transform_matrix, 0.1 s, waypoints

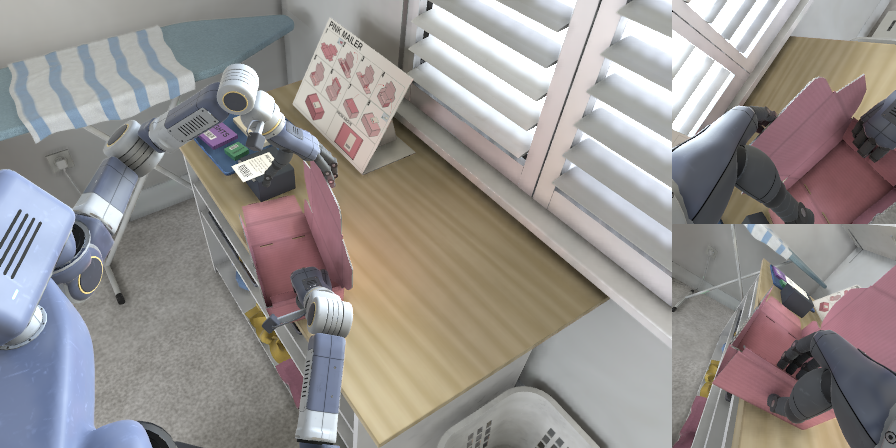R 476 104 816, 8 29 -95, 24 92 30, 35, tips 15 23 125, 21 72 125, 4 74 127, -13 71 121, -28 71 109. L 542 212 1043, -8 4 -100, -90 42 9, 96, tips 16 20 119, 22 -113 120, 4 -114 121, -13 -114 118, -28 -111 97. Base. Camera 181 -528 1773, 36 59 -72, 85 -52 -1
right matrix: -0.968 0.237 0.083 0.476 0.251 0.925 0.287 0.104 -0.009 0.298 -0.954 0.816; gripper: 0.035; thumb: 0.015 0.023 0.125; index: 0.021 0.072 0.125; middle: 0.004 0.074 0.127; ring: -0.013 0.071 0.121; little: -0.028 0.071 0.109
left matrix: -0.424 -0.902 -0.082 0.542 -0.905 0.423 0.039 0.212 -0.001 0.091 -0.996 1.043; gripper: 0.096; thumb: 0.016 0.020 0.119; index: 0.022 -0.113 0.120; middle: 0.004 -0.114 0.121; ring: -0.013 -0.114 0.118; little: -0.028 -0.111 0.097
base: 0.000 0.000 0.000

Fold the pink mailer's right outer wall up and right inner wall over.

right matrix: -0.969 0.248 0.015 0.474 0.248 0.968 0.038 0.104 -0.005 0.041 -0.999 0.794; gripper: 0.022; thumb: 0.015 0.032 0.123; index: 0.020 0.067 0.124; middle: 0.004 0.070 0.125; ring: -0.012 0.071 0.121; little: -0.028 0.068 0.109
left matrix: -0.424 -0.902 -0.080 0.540 -0.905 0.423 0.041 0.212 -0.003 0.090 -0.996 1.044; thumb: 0.015 0.019 0.119
